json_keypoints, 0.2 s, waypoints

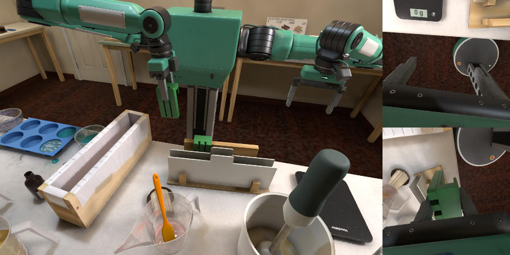R 414 -39 269, 1 11 -99, -100 3 0, 45. L 348 417 252, 0 0 -100, -10 -99 0, 110. Base. Camera 971 159 582, -77 -16 -61, -22 98 2
{"right": {"points": [413.5, -52.4, 388.1, 446.7, -39.5, 269.0, 382.2, -37.8, 268.7]}, "left": {"points": [348.2, 417.7, 371.9, 341.4, 352.4, 252.2, 355.0, 481.7, 251.6]}, "base": [0.0, 0.0, 0.000]}

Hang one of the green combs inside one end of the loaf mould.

{"right": {"points": [398.8, -171.8, 389.5, 427.2, -157.8, 270.6, 372.9, -154.4, 270.5]}, "left": {"points": [348.0, 418.3, 371.5, 341.4, 353.3, 251.7, 355.3, 482.6, 251.4]}}
